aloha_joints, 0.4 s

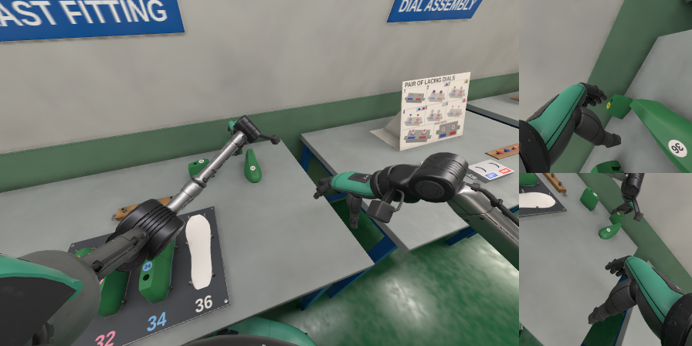R joints 30 50 -29 130 58 -77 7, 407 -120 975, 1 0 -100, 70 72 1, 96, tips 15 -9 124, 21 103 125, 4 103 125, -13 103 122, -28 102 103. L joints 48 13 -32 76 -15 -76 30, 675 223 955, 18 43 -89, -95 -15 -27, 79, tips 15 0 125, 21 -93 125, 4 -93 125, -12 -94 122, -28 -95 107. Torso joints 296. Base. Camera 115 16 1355, 70 15 -69, 19 -98 -1
[0.834, 0.234, -0.558, 1.334, -0.269, -1.334, 0.528, 0.82, 0.015, 0.000, 0.125, 0.021, -0.093, 0.125, 0.004, -0.093, 0.125, -0.012, -0.094, 0.122, -0.028, -0.095, 0.107, 0.523, 0.873, -0.512, 2.275, 1.007, -1.344, 0.125, 1.00, 0.015, -0.009, 0.124, 0.021, 0.103, 0.125, 0.004, 0.103, 0.125, -0.013, 0.103, 0.122, -0.028, 0.102, 0.103, 0.296, 0.000, 0.000, 0.000]

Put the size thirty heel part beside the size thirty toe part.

[0.998, 0.165, -0.550, 0.932, -0.277, -1.106, 0.553, 0.76, 0.015, -0.005, 0.125, 0.021, -0.089, 0.125, 0.004, -0.093, 0.125, -0.012, -0.094, 0.122, -0.028, -0.094, 0.107, 0.521, 0.874, -0.511, 2.277, 1.008, -1.343, 0.126, 1.00, 0.015, -0.009, 0.124, 0.021, 0.103, 0.125, 0.004, 0.103, 0.125, -0.013, 0.103, 0.122, -0.028, 0.102, 0.103, 0.296, 0.000, 0.000, 0.000]
